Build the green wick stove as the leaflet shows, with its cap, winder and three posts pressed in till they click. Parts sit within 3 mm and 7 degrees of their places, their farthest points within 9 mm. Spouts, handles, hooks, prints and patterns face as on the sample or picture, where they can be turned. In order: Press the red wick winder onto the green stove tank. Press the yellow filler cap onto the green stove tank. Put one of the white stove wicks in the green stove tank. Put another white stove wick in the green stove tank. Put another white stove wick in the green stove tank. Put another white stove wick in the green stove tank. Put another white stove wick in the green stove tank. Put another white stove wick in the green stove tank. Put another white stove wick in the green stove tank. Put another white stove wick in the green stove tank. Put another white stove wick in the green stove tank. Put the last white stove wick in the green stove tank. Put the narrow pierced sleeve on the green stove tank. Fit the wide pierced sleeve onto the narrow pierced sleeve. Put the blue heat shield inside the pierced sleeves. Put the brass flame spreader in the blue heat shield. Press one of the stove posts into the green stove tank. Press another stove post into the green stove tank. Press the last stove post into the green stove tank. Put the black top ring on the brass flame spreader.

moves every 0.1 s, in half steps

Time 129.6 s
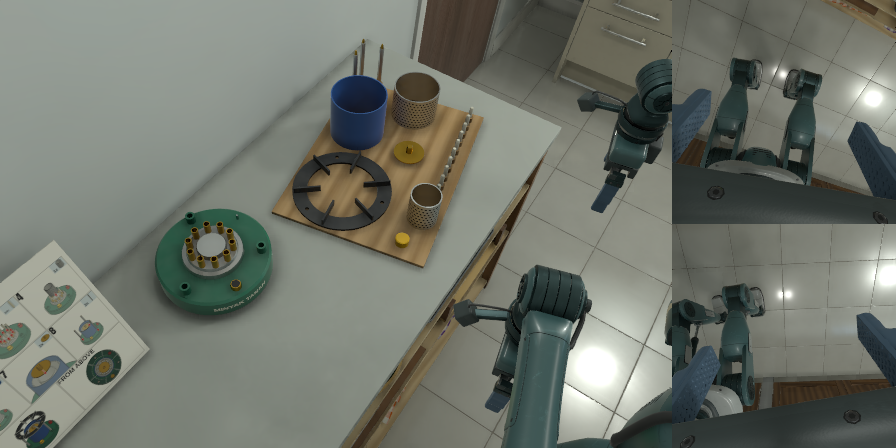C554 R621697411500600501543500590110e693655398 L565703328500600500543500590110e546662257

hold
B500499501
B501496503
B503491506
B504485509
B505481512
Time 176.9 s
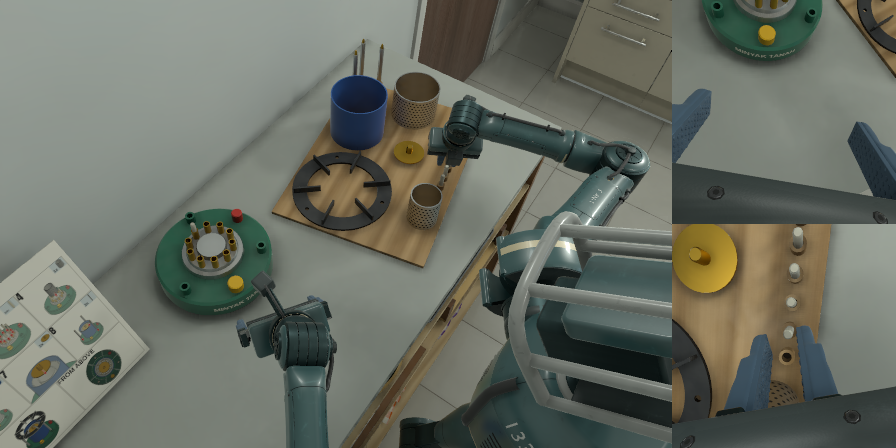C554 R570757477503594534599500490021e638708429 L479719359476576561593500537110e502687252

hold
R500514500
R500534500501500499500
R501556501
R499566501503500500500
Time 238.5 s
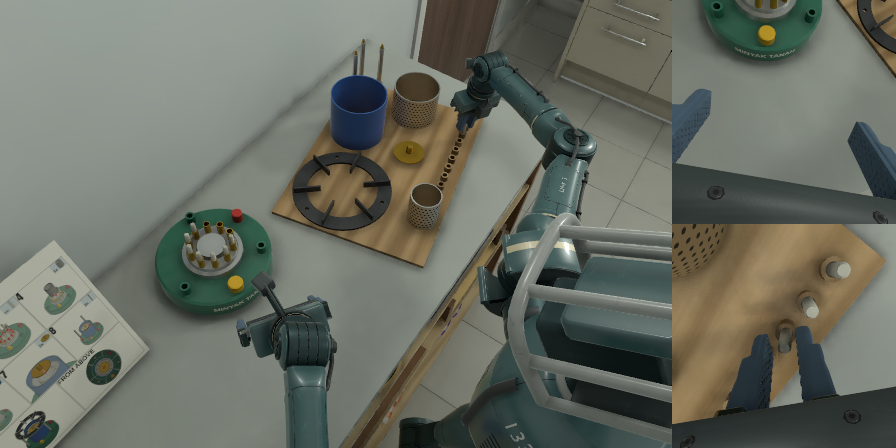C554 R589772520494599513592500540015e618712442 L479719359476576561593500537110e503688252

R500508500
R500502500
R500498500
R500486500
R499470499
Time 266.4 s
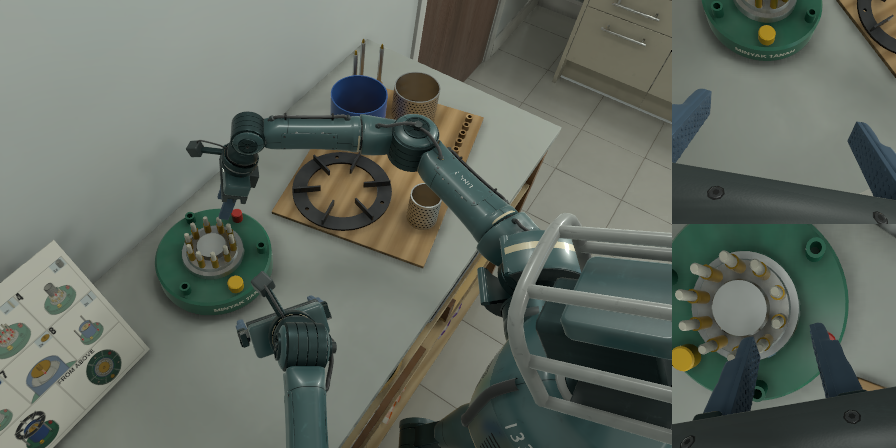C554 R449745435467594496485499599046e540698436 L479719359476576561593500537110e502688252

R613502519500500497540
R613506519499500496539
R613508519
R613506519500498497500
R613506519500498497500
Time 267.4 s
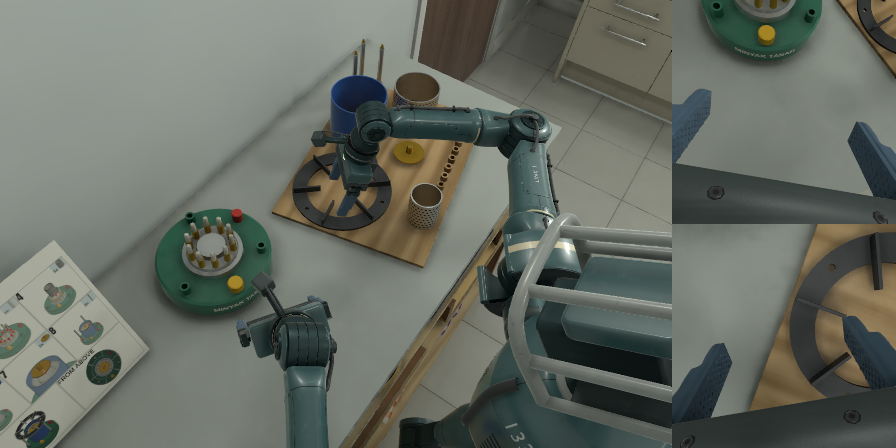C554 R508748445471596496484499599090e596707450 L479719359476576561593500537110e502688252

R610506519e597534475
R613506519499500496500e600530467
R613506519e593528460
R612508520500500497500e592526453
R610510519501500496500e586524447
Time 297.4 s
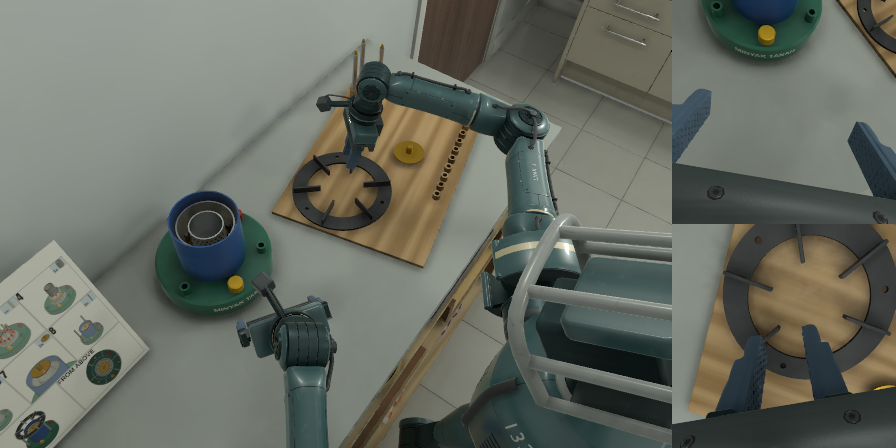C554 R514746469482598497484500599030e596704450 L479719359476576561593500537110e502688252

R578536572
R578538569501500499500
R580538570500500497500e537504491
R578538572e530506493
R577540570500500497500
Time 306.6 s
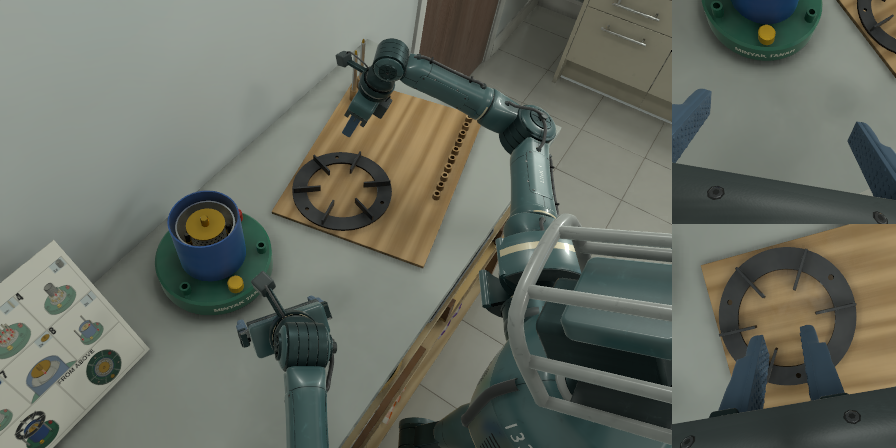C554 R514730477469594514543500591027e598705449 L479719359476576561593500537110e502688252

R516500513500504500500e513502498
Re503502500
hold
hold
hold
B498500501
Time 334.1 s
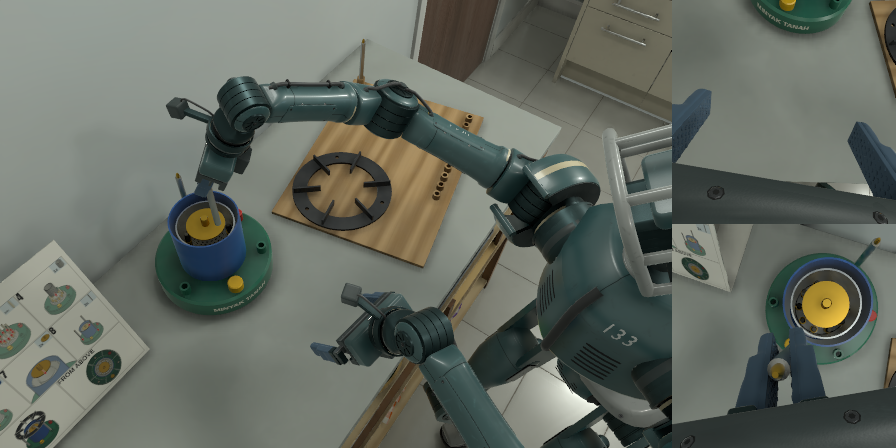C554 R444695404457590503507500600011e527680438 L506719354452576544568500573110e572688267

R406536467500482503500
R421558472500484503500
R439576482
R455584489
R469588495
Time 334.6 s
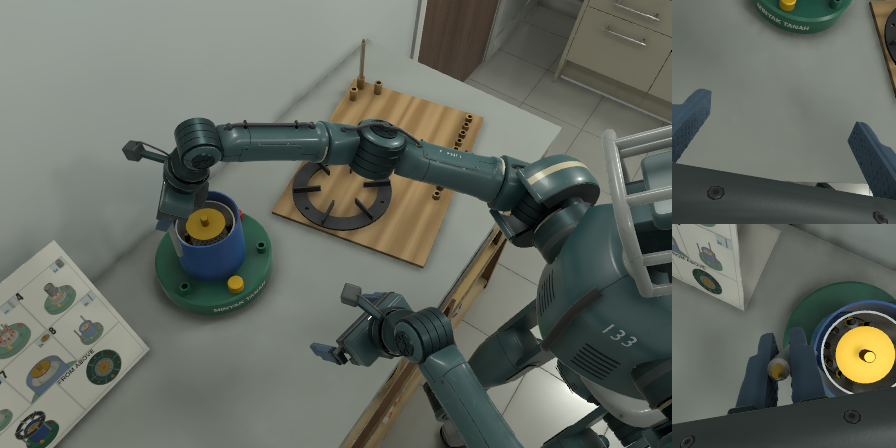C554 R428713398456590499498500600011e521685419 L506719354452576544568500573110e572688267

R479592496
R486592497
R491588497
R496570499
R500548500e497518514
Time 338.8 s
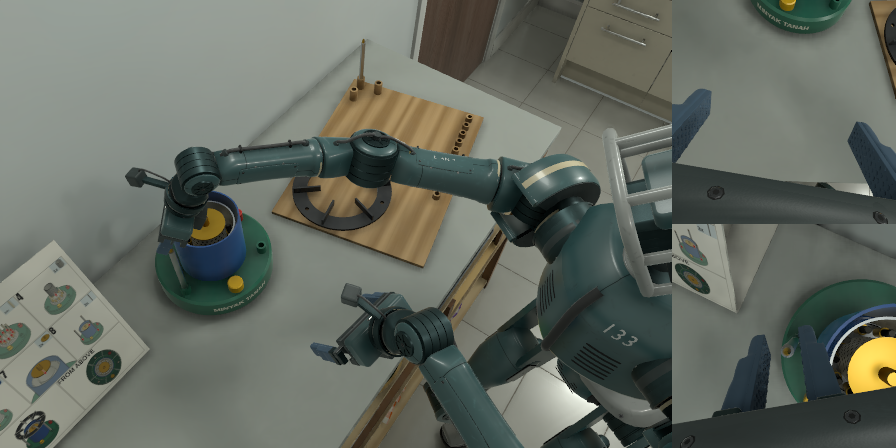C554 R426725398456590499498500600026e519693422 L506719354452576545568500573110e572688267

R537474570501512501500
R550490594501516501500
R556500600500518500500
R557506604500520500500
R557506604501518501500
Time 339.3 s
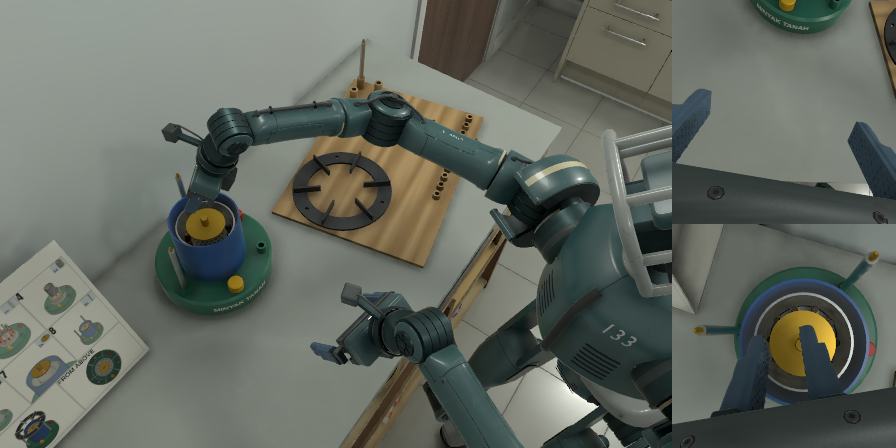C554 R437721418456589505510500599026e528694448 L506719354452576545568500573110e572688267

R557508604501518501500
R557508601500518500500
R557508601500518500500e560514570
R556506603499518501500e564514566
R557506604500518503500e567514560
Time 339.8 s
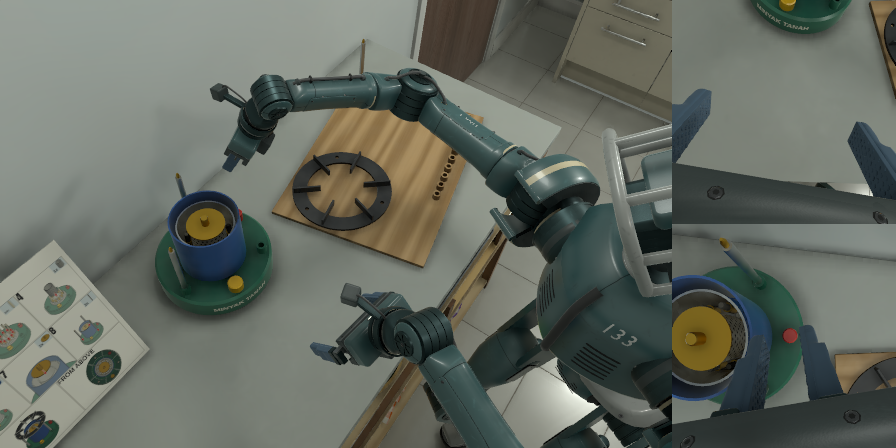C554 R453723448455588513528500596026e543698469 L506719354452576545568500573110e572688267

R556508603501518501500
R557508601500518500500
R557506601500518500500
R557506604501518501500
R557508604501518501500
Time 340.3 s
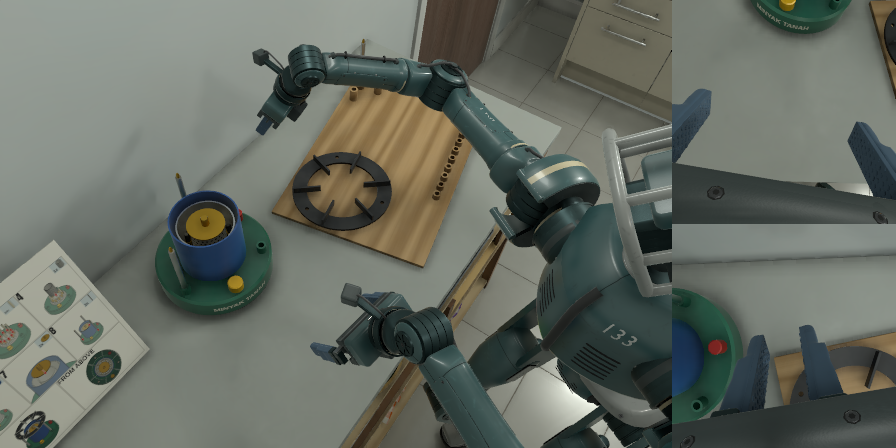C554 R467725473456588520542500591026e560703481 L506719354452576545568500573110e572688267

R556508603501518501500
R557506601501518501500
R559506603501518501500
R557506604501518501500
R556508603503518500500e541516510
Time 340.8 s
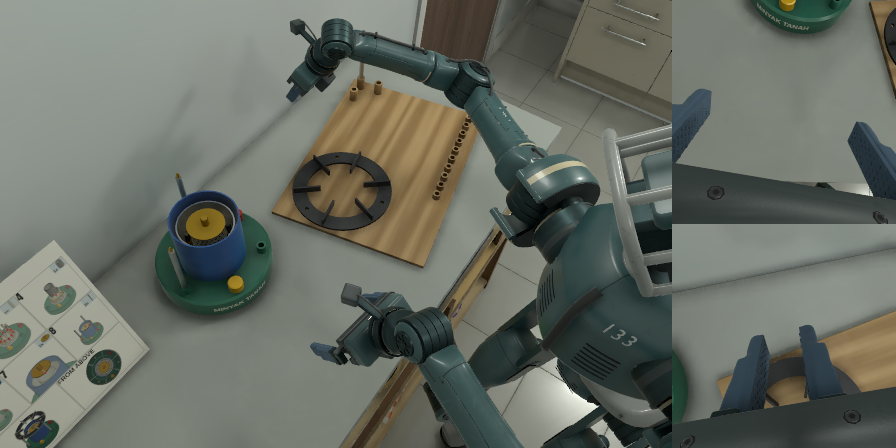C554 R483727503459587528557500582026e575708487 L506719354452576545568500573110e572688267

R556506603501518501500e537516508
R557506601501518501500e533514507
R559506603501518501500e528510505
R559506603501518501500e525512503
R557506604501518501500
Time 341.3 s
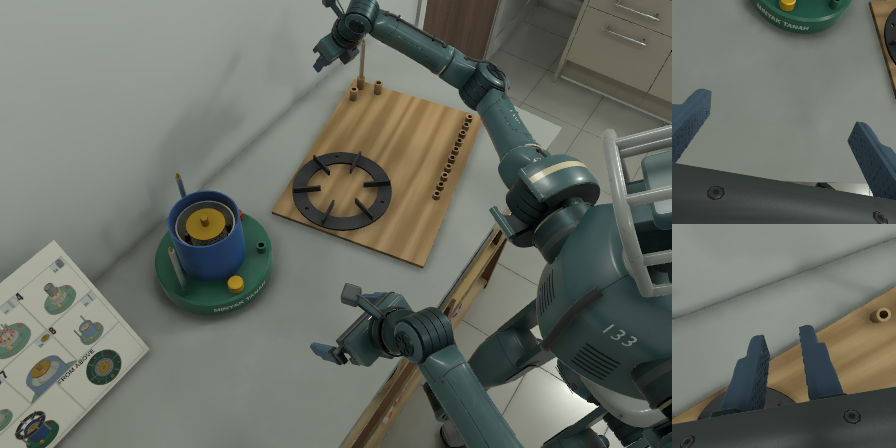C554 R499728530464586535570500572026e584711488 L506719354452576545568500573110e572688267

R559508603503520500500
R557506601503520500500
R557506601503518503500
R556508603503518503500
R554514599503520503500
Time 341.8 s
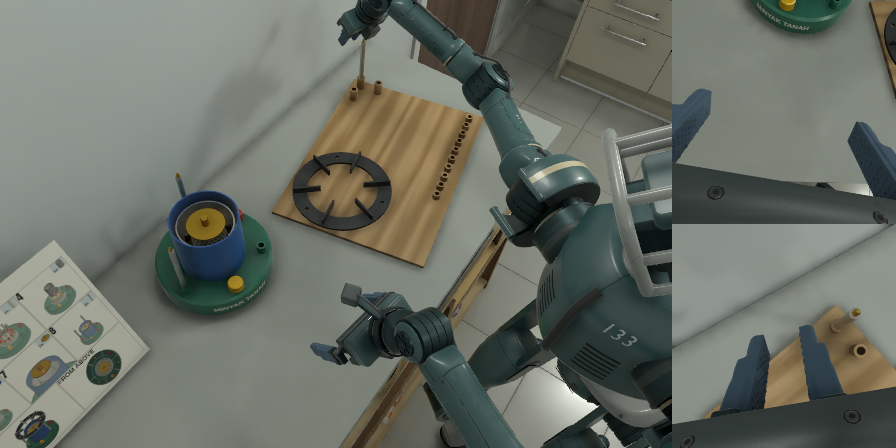C554 R514730557469585542581500559026e585710488 L506719354452576545568500573110e572688267

R547520589503518500500
R533524561503510500500
R516524532
R506514514501502501500
R501504504
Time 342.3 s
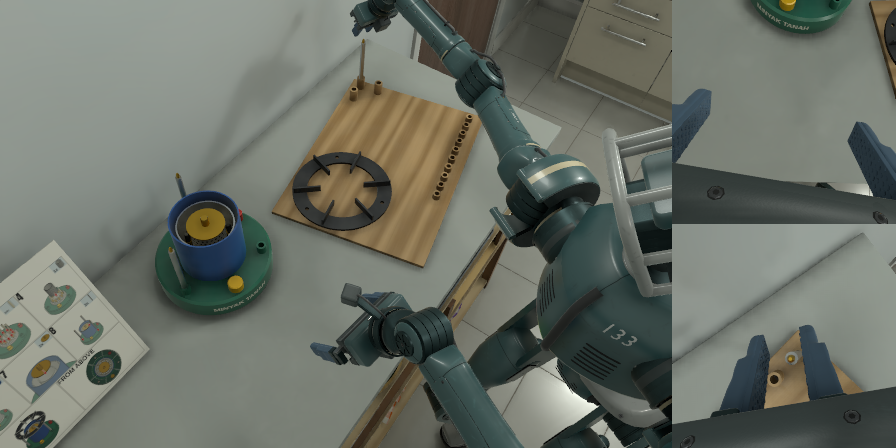C554 R522736571472585545585500552026e581709488 L506719354452576545568500573110e572688267

hold
hold
R500514500
R501528499501500499500
R501546499
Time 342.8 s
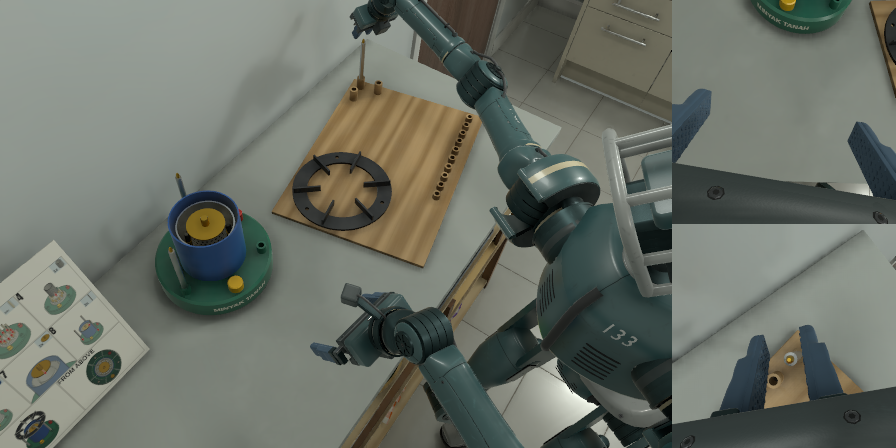C554 R522739571473585546586500552026e582710488 L506719354452576545568500573110e572688267

R500560500
R500564500
R499560499
R499544499
R501528499500500500474
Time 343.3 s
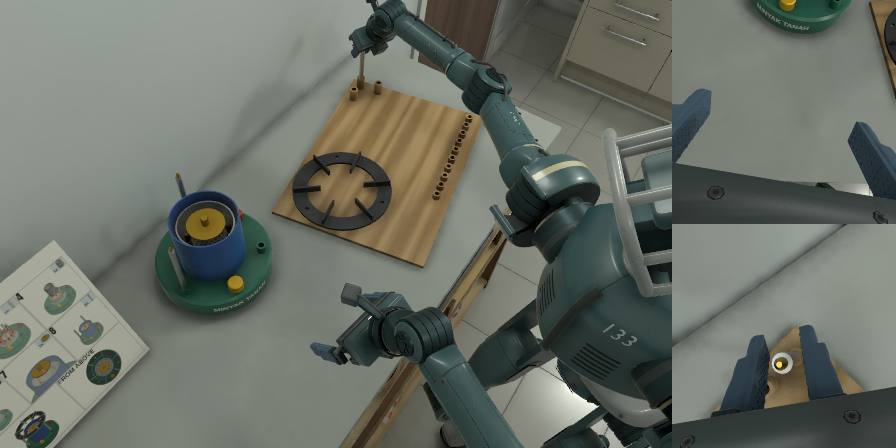C554 R522753570473584546586499552026e585714488 L506719354452576545568500573110e572688267

R501514499
R500506500
hold
R500496500
R500484500e493504501
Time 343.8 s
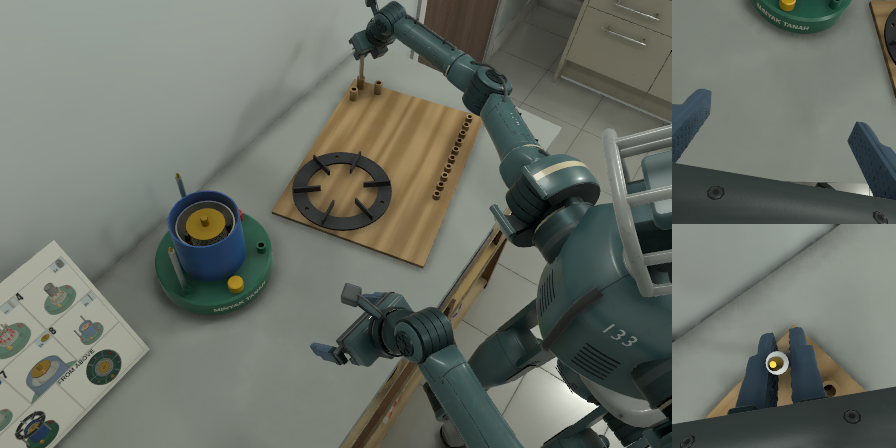C554 R522755570473584546586499552011e586714488 L506719354452576545568500573110e572688267

R500468500e494498500
R499452499
R497444494500498500500
R488448472500496500500
R477458444500490500500
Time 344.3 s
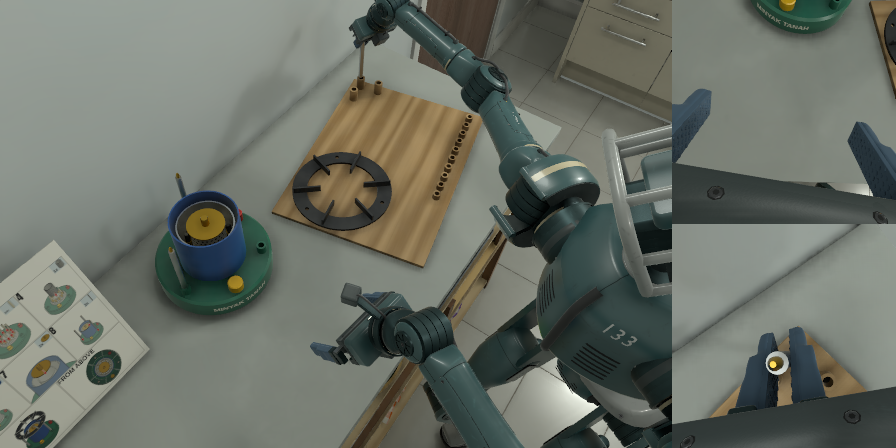C554 R522745569472585546585499553011e585713488 L506719354452576545568500573110e572688267

R467472417500482500500
R457482399499474499500
R454490390499472499500
R451492387497472500500e516516498
R452496389497474500500
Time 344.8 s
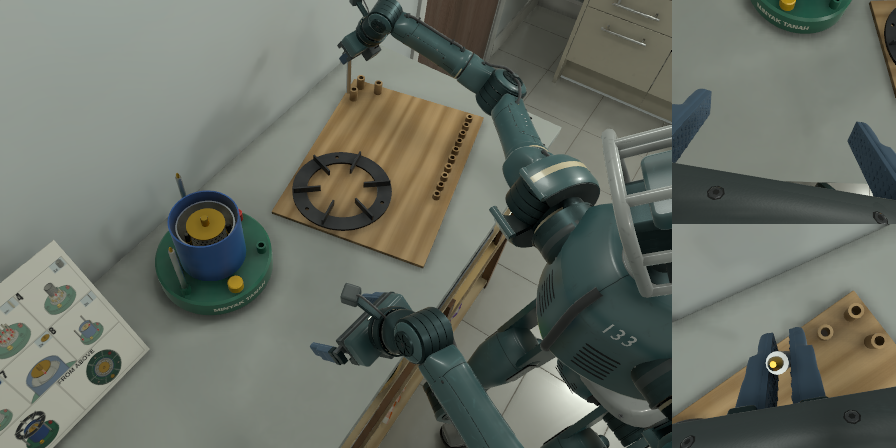C554 R510738543464585539572499569011e594716488 L506719354452576545568500573110e572688267

R451494387499474501500
R454496387500474500500
R454494387499472499500
R454494387499472499500
R454494387497474500500e476500499
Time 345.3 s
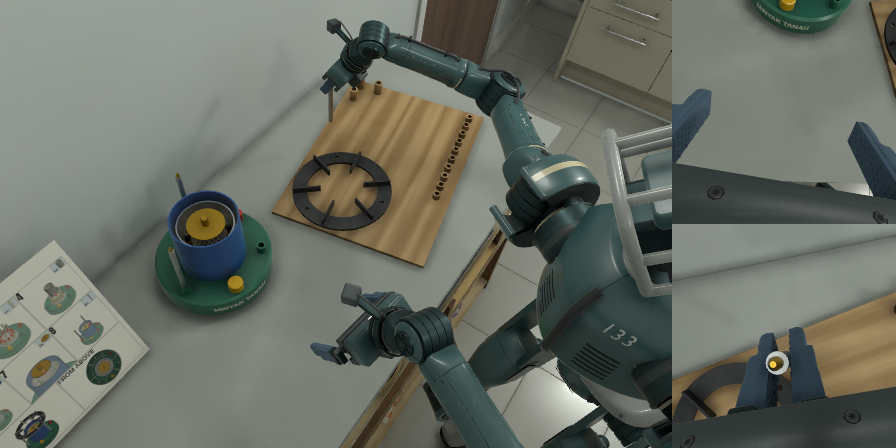C554 R499737517456585530556499583011e593716488 L506719354452576544568500573110e572688267

R454494387499474501500
R452492389499474501500
R455494389500474500500
R455494389499474499500
R455492389499474499500
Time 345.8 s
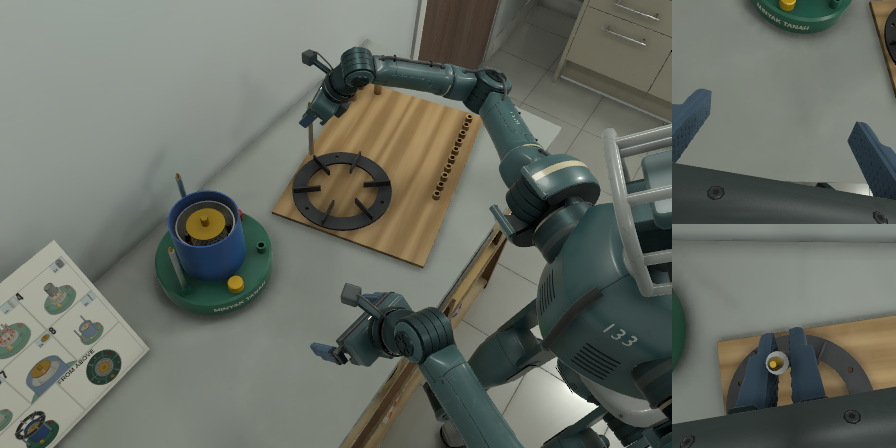C554 R486735484450585518533500594011e584713488 L506719354452576544568500573110e572688267

R454492390500474500500
R455492389500474500500
R457492390499476501500
R457492390499476501500
R457494390500474500500
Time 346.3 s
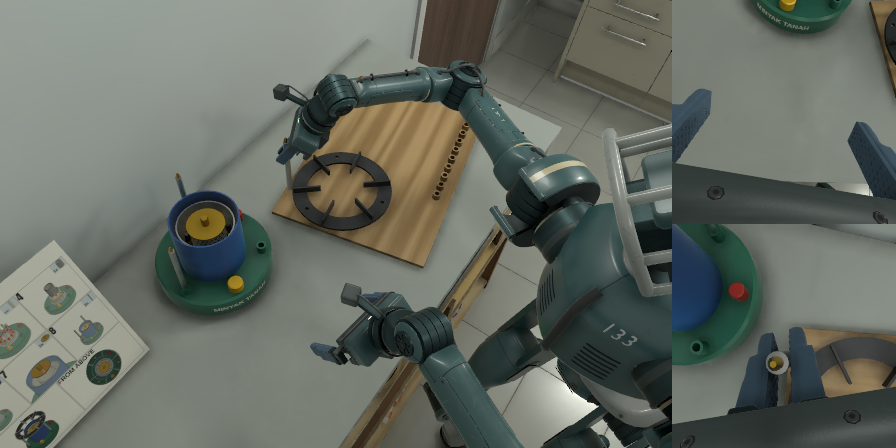C554 R474733455447585506511500599011e568706484 L506719354452576544568500573110e572688267

R455492389500474500500
R457494390500474500500
R458500397499474501500
R463508407497474500500
R474518435e464484473
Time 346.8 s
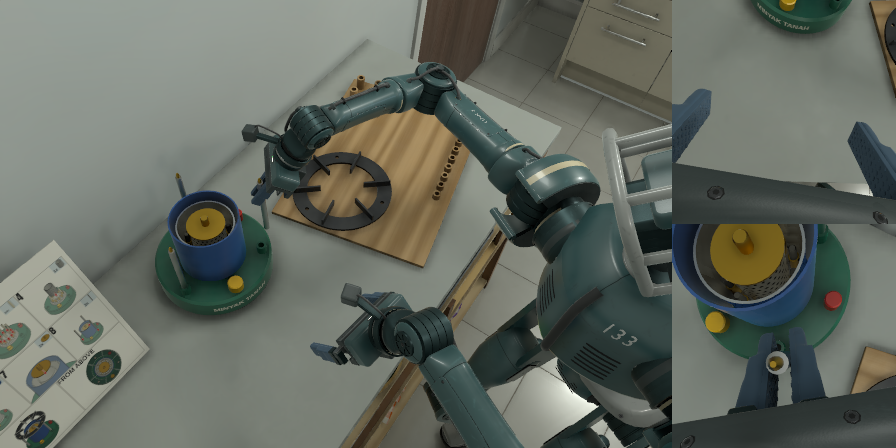C554 R464732430447585494489500599011e551701475 L506719354452576544568500573110e572688267

R486520463500494500500
R494512486
hold
hold
hold
hold
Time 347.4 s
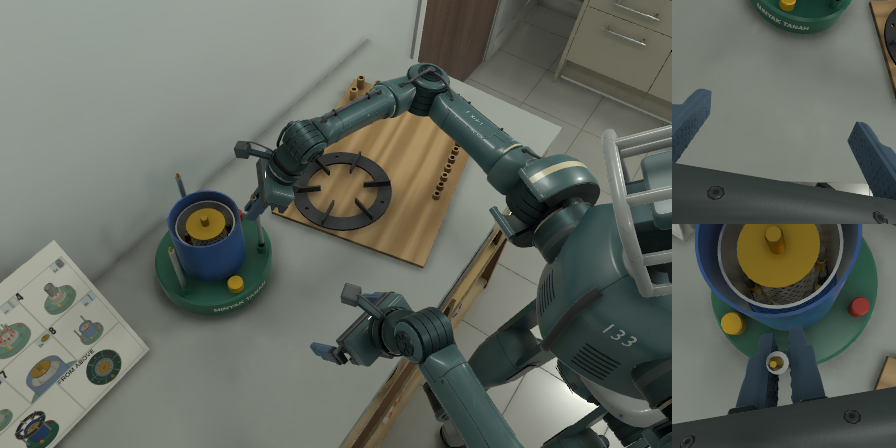C554 R461736422448585492484500599011e548700473 L506719354452576545568500573110e572688267

R499510501
R499522501
R500526503500500503500
R500522503
R500514500500500500500
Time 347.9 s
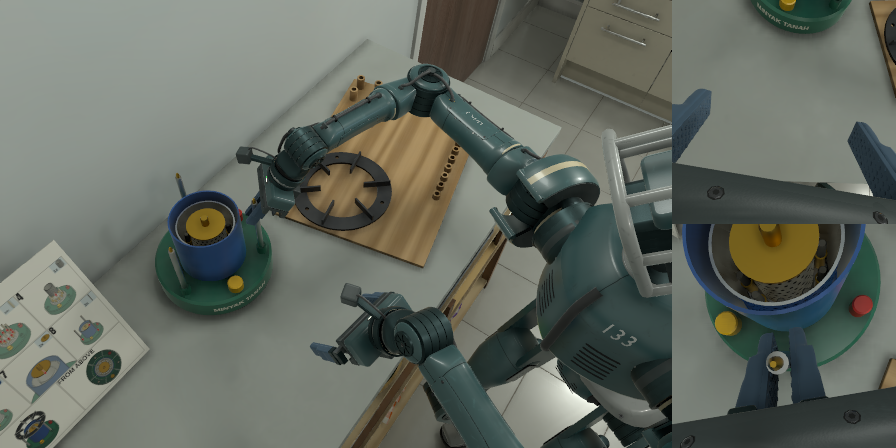C554 R461740423447584492484500599011e549701474 L506719354452576545568500573110e572688267

R500506500
hold
hold
hold
hold
R500508500
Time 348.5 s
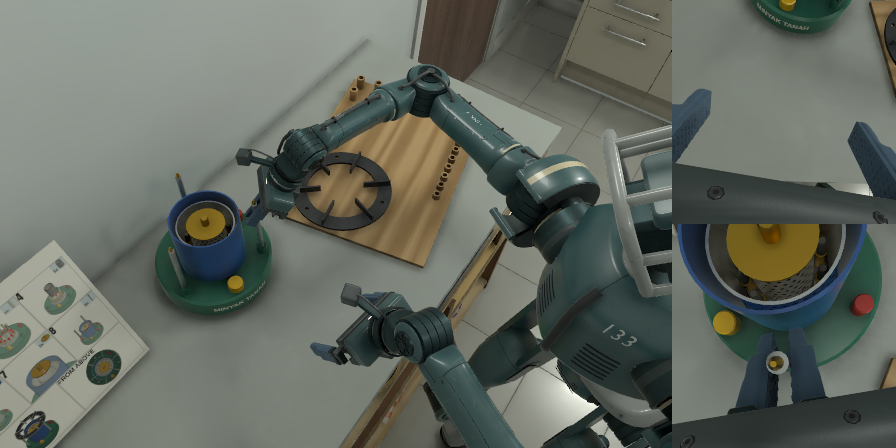C554 R461741423447585492484500599011e549701474 L506719354452576545568500573110e572688267

R500516500
R500522500
R500524500
R501526501
R501534501
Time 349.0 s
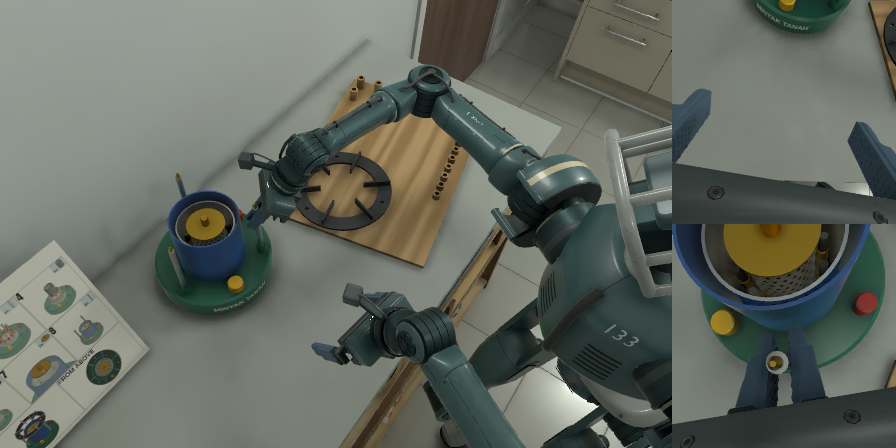C554 R461743423446584491484500599011e549701474 L506718354452575545568500573110e572688267

R499536501
hold
hold
R500526503
R500518503
R501510501
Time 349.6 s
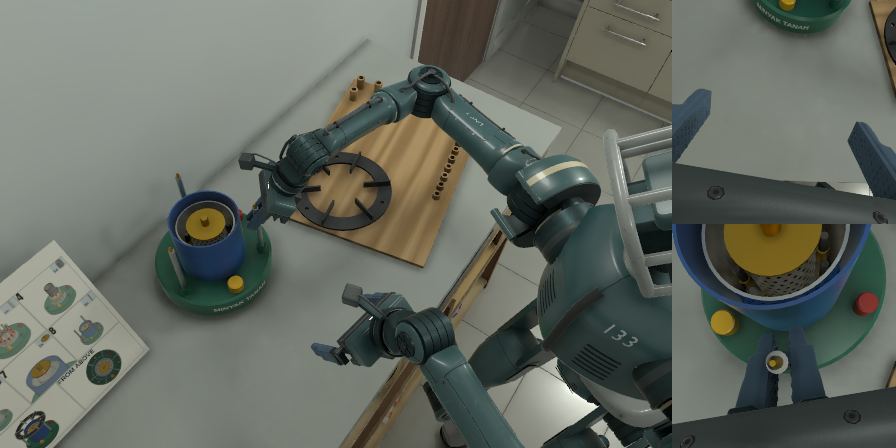C554 R461744422446583491484500599011e550702474 L506719354452576545568500573110e572688267

R503502500501500496512
R503500500
R500494500
R500494500
R500494500
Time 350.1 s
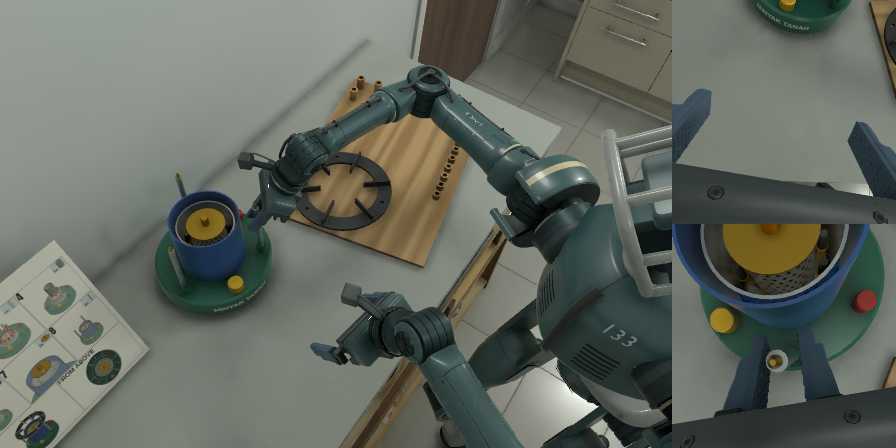C554 R462743423447584492484500599023e549702474 L506719354452576545568500573110e572688267

R500484500
R500466500
R499440499
R500422500
R501422501
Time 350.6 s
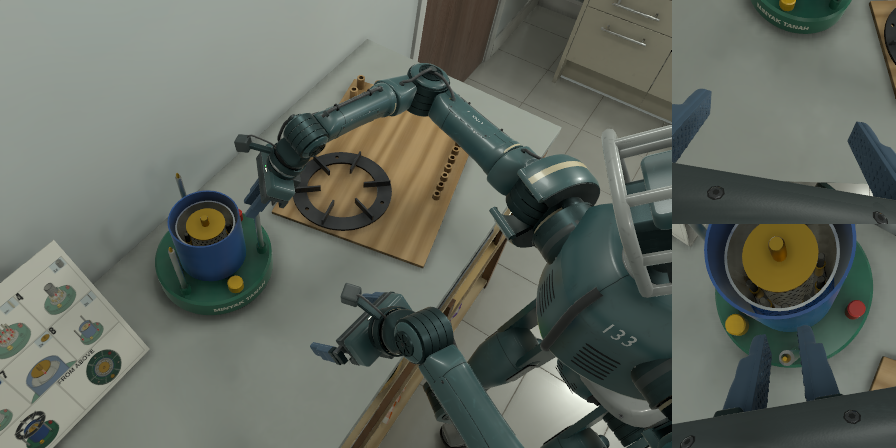C554 R462730423447584492484500599023e548700473 L506719354452576545568500573110e572688267

R507436504500502500497
R520468514500506497500
R533496524499512493500
R541516532498522487500
R546526534498530484500
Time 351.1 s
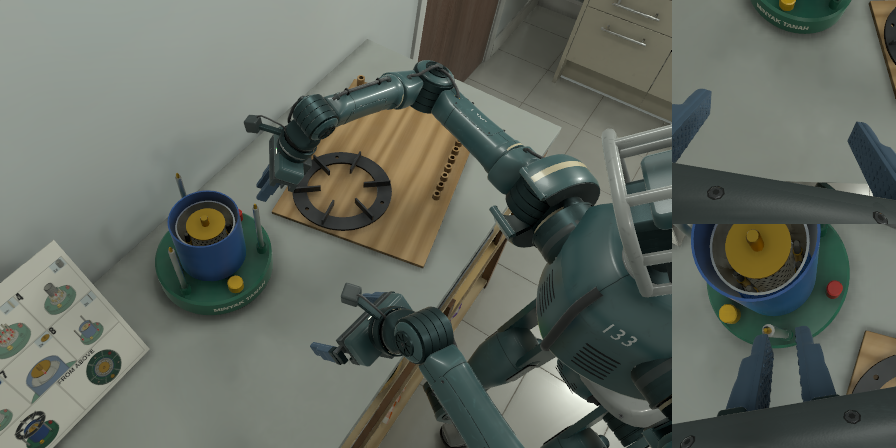C554 R469725428452588497496501600020e551699475 L506719354452576545568500573110e572688267

R551534536498534482500
R558540541498536482500
R563544542498534482500
R564546543497534480500
R565546545497534480500
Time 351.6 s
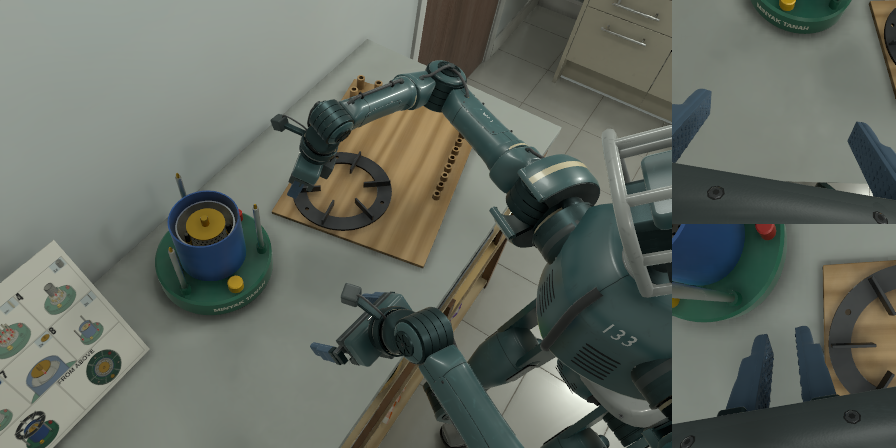C554 R485736439468594508528502596020e558703480 L506719354452576545568500573110e572688267

R564546543496534482500
R564546543494536483500
R564544541491536483500
R564546541490534485500e552524518 Le499500501
R563546539489534486500
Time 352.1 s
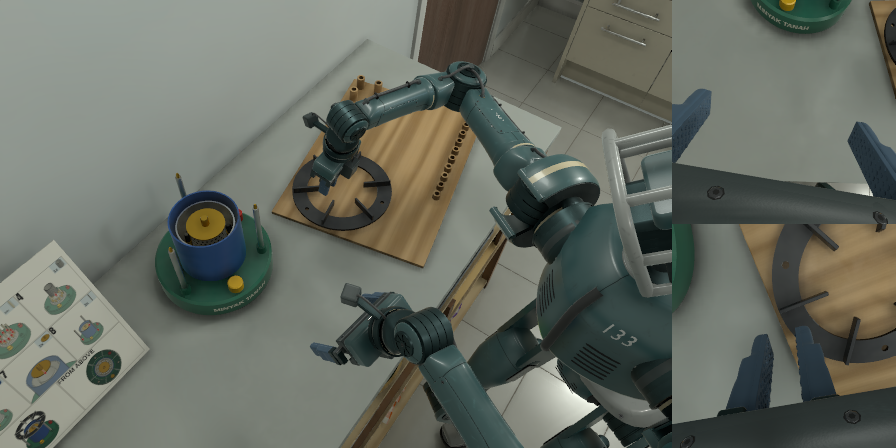C554 R501748450484598509557502582020e570708485 L506719354452576545568500573110e572688267

R561544538487534485500
R558544535487534485500
R551544531489534486500
R544548527491532486500
R538558524493522490500e538514504
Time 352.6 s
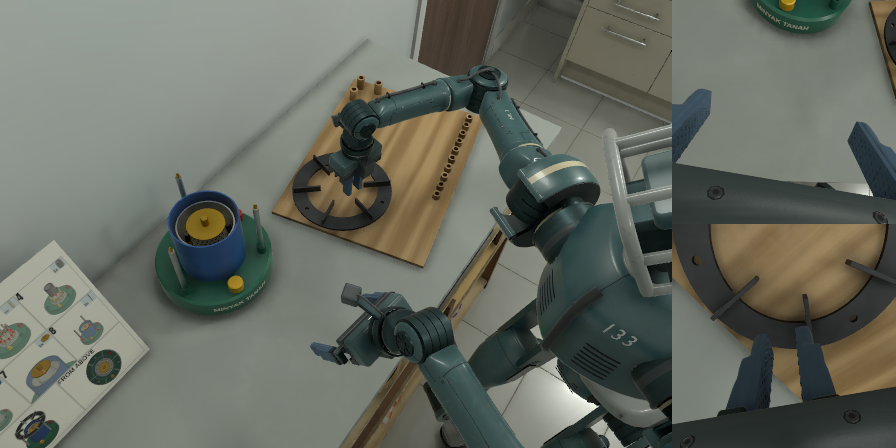C554 R515761458499600501579500562020e583712488 L506719354452576545568500573110e572688267

R533564521496512496500e537514503
R523558514499504499500e527510501
R510542507
R501522501
hold
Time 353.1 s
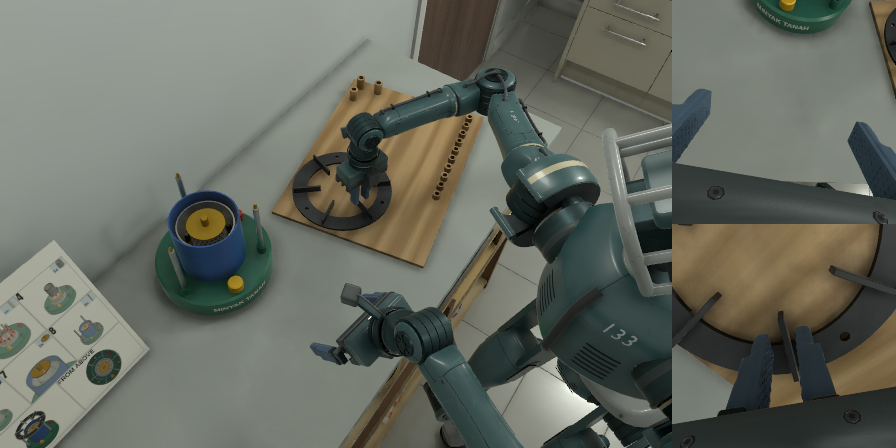C554 R519772461500600500580500559020e589714488 L506719354452576545568500573110e572688267

hold
hold
R499516501
R496530504501500499500
R499534504
R499528501500500500480
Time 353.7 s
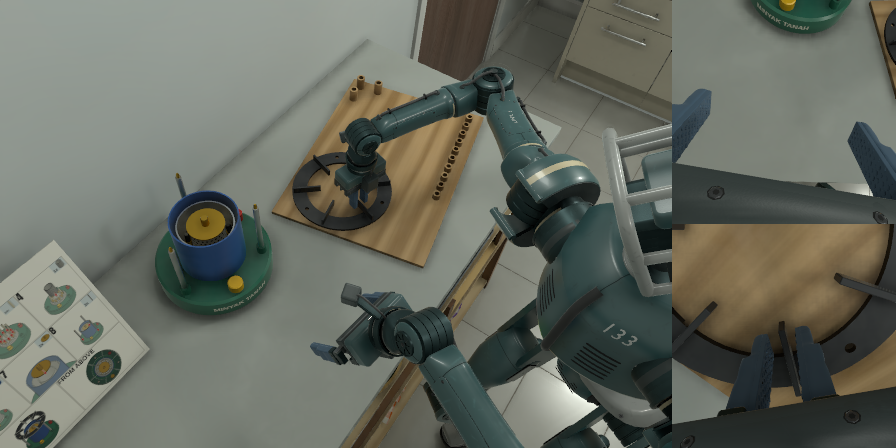C554 R519776461501600501580499560020e588713488 L506719354452576545568500573110e572688267

R500518500
R500510500
hold
R500504500
hold
R500500500
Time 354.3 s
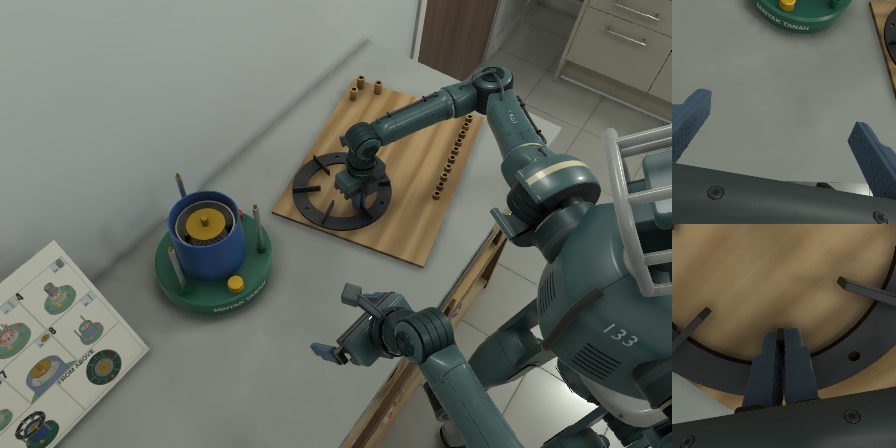C554 R519779461500600500581500559005e588713488 L506719354452576545568500573110e572688267

R500488500
R500470500
R494438497e500504500
R490410493e489508497
R482396487
